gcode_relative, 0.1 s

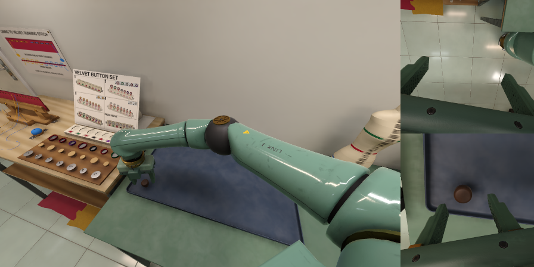R 519 46 58, -1 1 -100, -31 -95 -1, 60. L 518 387 316, 0 0 -100, -78 -62 0, 110. Base. Camera 144 -33 580, 69 -29 -67, -39 -92 0

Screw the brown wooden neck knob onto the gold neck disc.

T1 G91 G1 X2.4 Y0.4 Z-2.3
